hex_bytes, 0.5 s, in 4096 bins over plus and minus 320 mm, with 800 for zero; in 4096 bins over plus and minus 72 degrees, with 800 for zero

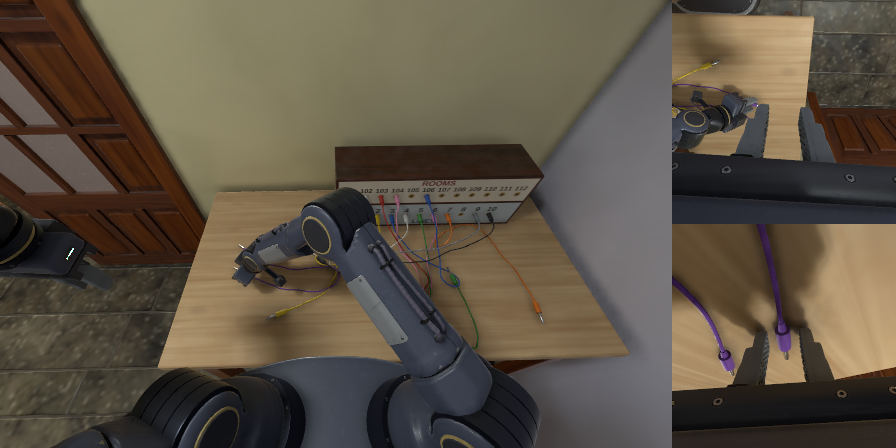R -279 756 397, -45 87 21, -42 0 -91, 29. L -383 391 189, 0 99 11, -100 0 4, 28. Base. Head 0 52. Camera 773, 0 79 61, 100 0 0

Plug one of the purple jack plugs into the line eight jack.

8007FF800800800800FFF800800800800800800BEE800800800800800
